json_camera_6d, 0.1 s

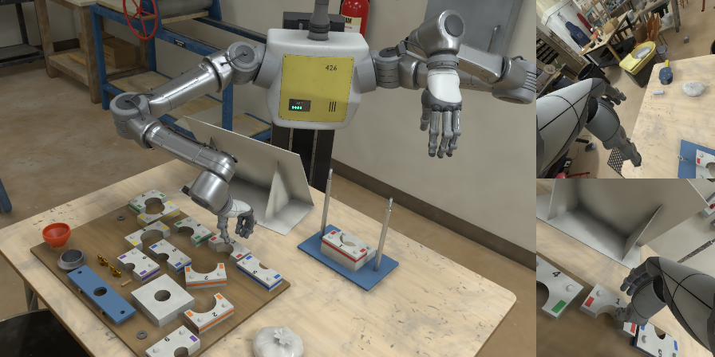R -98 158 1421, -5 85 53, 67 -36 65, 34, tips 15 26 134, 25 76 135, 6 76 135, -11 76 131. L 354 -91 1117, -5 85 53, -2 -53 85, 104, tips 9 10 133, 25 -112 135, 6 -113 135, -11 -113 131. Base. Camera 953, 6 -85 -52
{"right": {"position": [-0.098, 0.158, 1.421], "rotation": [-0.738, -0.389, 0.551, 0.673, -0.358, 0.648], "gripper": 0.034, "thumb": [0.015, 0.026, 0.134], "index": [0.025, 0.076, 0.135], "middle": [0.006, 0.076, 0.135], "ring": [-0.011, 0.076, 0.131]}, "left": {"position": [0.354, -0.091, 1.117], "rotation": [-0.998, -0.038, -0.042, -0.016, -0.528, 0.849], "gripper": 0.104, "thumb": [0.009, 0.010, 0.133], "index": [0.025, -0.112, 0.135], "middle": [0.006, -0.113, 0.135], "ring": [-0.011, -0.113, 0.131]}, "base": [0.000, 0.000, 0.000]}

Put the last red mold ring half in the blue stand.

{"right": {"position": [-0.099, 0.170, 1.429], "rotation": [-0.738, -0.389, 0.552, 0.673, -0.358, 0.648], "gripper": 0.034, "thumb": [0.014, 0.026, 0.134], "index": [0.025, 0.076, 0.135], "middle": [0.006, 0.076, 0.135], "ring": [-0.011, 0.076, 0.131]}, "left": {"position": [0.354, -0.090, 1.117], "rotation": [-0.998, -0.037, -0.042, -0.016, -0.528, 0.849], "gripper": 0.104, "thumb": [0.009, 0.010, 0.133], "index": [0.025, -0.112, 0.135], "middle": [0.006, -0.113, 0.135], "ring": [-0.011, -0.113, 0.131]}, "base": [0.000, 0.000, 0.000]}
